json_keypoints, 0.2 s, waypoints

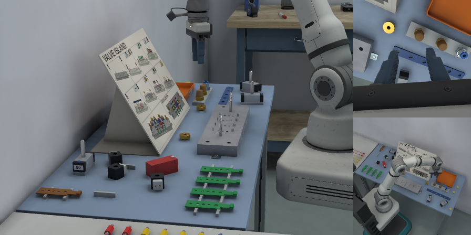R 542 -223 157, -1 1 -100, 65 -76 -1, 42. Camera -178 1516 566, 40 -86 -31, -91 -41 -2
{"arm": {"points": [543.7, -223.6, 277.3, 522.2, -199.4, 157.8, 562.6, -246.0, 157.0]}}

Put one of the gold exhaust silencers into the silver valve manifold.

{"arm": {"points": [549.8, -238.4, 200.1, 528.7, -215.2, 80.3, 569.3, -261.5, 80.0]}}
